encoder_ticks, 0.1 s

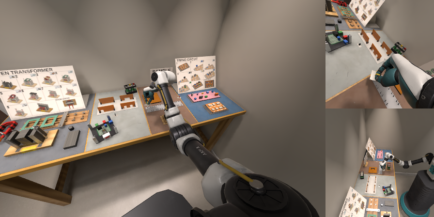R joints 53 15 77 38 -95 -15, 640 -258 105, -8 19 -98, 91 41 1, 0, tips 15 38 124, 17 52 125, 7 45 63, -10 42 56, -22 42 51. Torso joints 286. Base. Head -30 38. Camera 108 -47 566, 63 -39 -67, -50 -87 4
2654,2219,2928,2482,967,1878,0,15,38,124,17,52,125,7,45,63,-10,42,56,-22,42,51,286,0,0,2048,1707,2481

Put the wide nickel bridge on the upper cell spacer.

2599,2264,3017,2467,964,1988,0,16,50,120,19,41,121,7,45,63,-11,42,56,-22,42,51,286,0,0,2048,1708,2481
